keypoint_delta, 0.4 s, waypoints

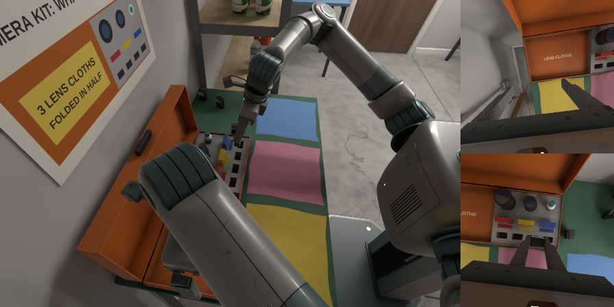R 17 577 573, -26 97 6, 21 0 98, 35. L -62 484 152, 0 100 0, 16 0 99, 128. Base. Camera 1503, -1 76 65, 100 2 0

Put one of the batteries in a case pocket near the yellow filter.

R499530486503500502496500494 L500500500500500500500500500 B500500500
